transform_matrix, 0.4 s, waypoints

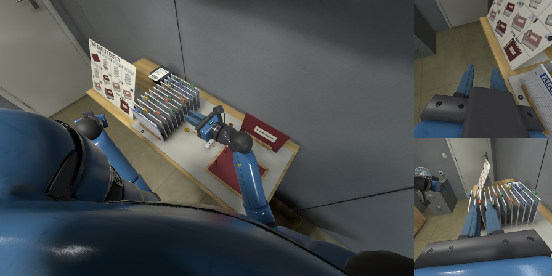R 435 188 267, 37 91 -17, 93 -38 0, 17. L 349 601 204, 47 67 -58, 70 -68 -21, 36. Base. Head 17 60. Camera 94 19 742, 48 14 -86, 29 -96 0
right matrix: 0.068 0.925 0.373 0.435 0.158 -0.379 0.912 0.188 0.985 -0.003 -0.172 0.267; gripper: 0.017
left matrix: 0.533 0.703 0.471 0.349 0.306 -0.679 0.668 0.601 0.789 -0.212 -0.576 0.204; gripper: 0.036
base: 0.000 0.000 0.000
head: 0.290 1.041

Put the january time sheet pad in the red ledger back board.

right matrix: 0.065 0.926 0.372 0.484 0.166 -0.377 0.911 0.309 0.984 0.002 -0.178 0.185
